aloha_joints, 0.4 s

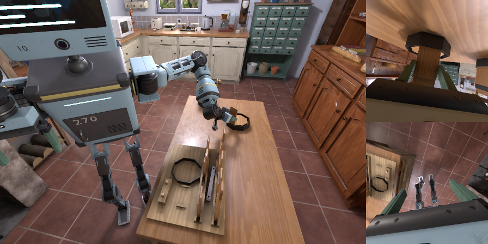R joints 127 28 -67 103 -70 115 -98, 417 -113 1185, 0 0 -100, 0 -100 0, 110. L joints 100 117 -118 122 21 -89 -47, 125 719 889, -23 83 -52, -96 -26 1, 55. Torso joints 436. Base. Camera 836 159 1510, -75 26 -61, 34 94 -2
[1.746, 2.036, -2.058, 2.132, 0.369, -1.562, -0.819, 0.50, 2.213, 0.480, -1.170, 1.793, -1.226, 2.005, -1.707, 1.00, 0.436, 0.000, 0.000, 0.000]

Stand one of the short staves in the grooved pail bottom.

[1.746, 2.036, -2.058, 2.133, 0.369, -1.562, -0.819, 0.67, 2.213, 0.480, -1.170, 1.793, -1.225, 2.005, -1.707, 1.00, 0.436, 0.000, 0.000, 0.000]
